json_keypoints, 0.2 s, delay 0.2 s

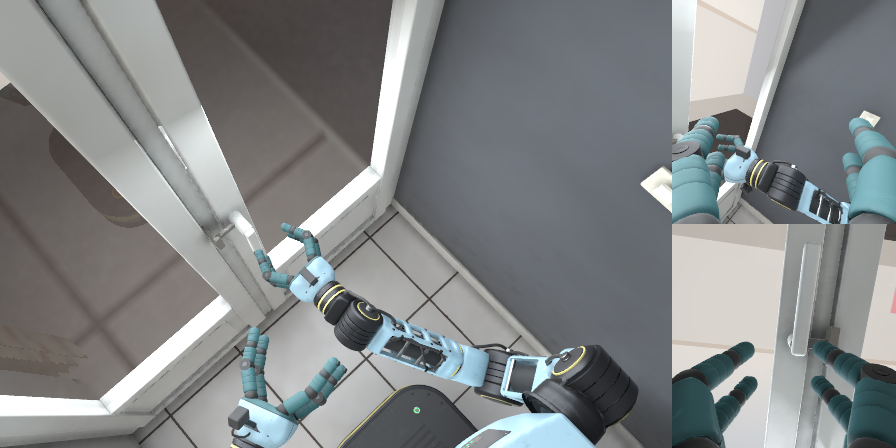R 593 -58 1093, 98 2 -20, -5 99 -12, 51, tips 19 -34 131, 19 34 131, -19 34 131, -19 -34 131. L 396 53 1306, 41 -91 -7, -85 -41 32, 112, tips 19 66 131, 19 -66 131, -19 -66 131, -19 66 131. Camera 295 64 2239, 21 -19 -96, -68 -74 0
{"right": {"points": [475.6, -60.7, 1117.3, 594.8, -93.1, 1097.1, 591.2, -22.3, 1088.5], "thumb": [18.6, -33.7, 130.9], "index": [18.6, 33.9, 131.2], "middle": [-18.6, 34.0, 131.2], "ring": [-18.6, -33.9, 131.2]}, "left": {"points": [347.0, 162.2, 1314.1, 339.4, 26.1, 1327.0, 452.0, 79.6, 1284.4], "thumb": [18.6, 66.1, 131.0], "index": [18.6, -66.2, 131.0], "middle": [-18.6, -66.2, 131.0], "ring": [-18.6, 66.2, 131.0]}}

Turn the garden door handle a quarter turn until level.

{"right": {"points": [497.2, -37.6, 1140.6, 591.2, -73.8, 1066.2, 590.3, -2.1, 1064.7], "thumb": [18.6, -33.7, 130.4], "index": [18.6, 33.6, 130.7], "middle": [-18.6, 33.6, 130.7], "ring": [-18.6, -33.7, 130.7]}, "left": {"points": [347.4, 162.4, 1314.1, 339.7, 26.3, 1326.8, 452.4, 79.7, 1284.3]}}
